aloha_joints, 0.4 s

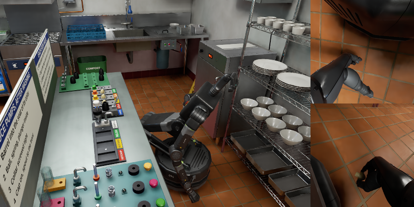R joints 7 20 -22 51 -23 6 73, 215 -262 47, -17 33 -93, 95 -21 -24, 13, tips 15 28 124, 15 68 125, 6 44 66, -10 40 59, -21 39 53. L joints -24 23 -25 51 -44 -3 77, -223 321 129, -73 0 -68, -68 0 73, 96, tips 15 12 123, 21 -106 124, 4 -106 125, -13 -107 122, -28 -104 102. Torso joints 6. Base. Camera 482 -1572 1705, -38 78 -50, 89 45 2
[-0.414, 0.399, -0.435, 0.890, -0.764, -0.057, 1.339, 1.00, 0.015, 0.012, 0.123, 0.021, -0.106, 0.124, 0.004, -0.106, 0.125, -0.013, -0.107, 0.122, -0.028, -0.104, 0.102, 0.120, 0.347, -0.384, 0.892, -0.400, 0.102, 1.278, 0.13, 0.015, 0.028, 0.124, 0.015, 0.068, 0.125, 0.006, 0.044, 0.066, -0.010, 0.040, 0.059, -0.021, 0.039, 0.053, 0.006, 0.000, 0.000, 0.000]

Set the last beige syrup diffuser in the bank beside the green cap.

[-0.413, 0.398, -0.435, 0.888, -0.763, -0.057, 1.339, 1.00, 0.015, 0.012, 0.123, 0.021, -0.106, 0.124, 0.004, -0.106, 0.125, -0.013, -0.107, 0.122, -0.028, -0.104, 0.102, -0.060, 0.540, -0.449, 1.323, -0.313, -0.113, 1.356, 0.00, 0.015, 0.035, 0.122, 0.016, 0.061, 0.123, 0.006, 0.044, 0.066, -0.011, 0.042, 0.059, -0.021, 0.040, 0.052, 0.006, 0.000, 0.000, 0.000]
